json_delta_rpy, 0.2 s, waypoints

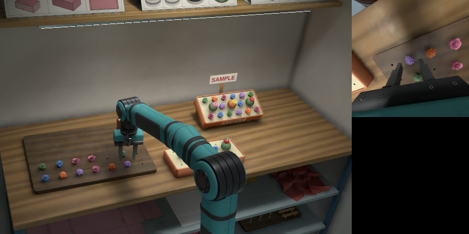R 658 204 67, 0 0 -100, -1 100 0, 43. Base. Camera -756 440 1190, 81 -24 -54, -22 -97 10

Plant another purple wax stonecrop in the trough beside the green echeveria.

{"arm": {"position": {"x": -0.4, "y": -1.9, "z": 0.0}, "rotation": {"roll": -0.2, "pitch": -0.3, "yaw": -0.4}}, "base": {"forward": -0.1, "left": 0.0, "turn_left": 0.0}}
